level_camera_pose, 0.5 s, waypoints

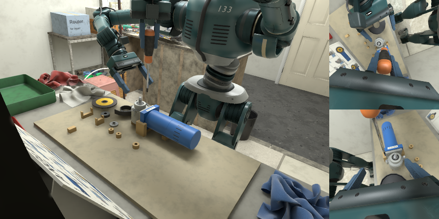R -70 301 734, 60 64 -48, -62 0 -78, 110. L -37 150 698, 0 100 0, 97 0 23, 29. Base. Camera 438, 3 47 88, 100 -7 0
R482575433560564452438500422110 L491537424500600500597500523029 B500500500

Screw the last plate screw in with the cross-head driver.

L491537424500600500530500595000
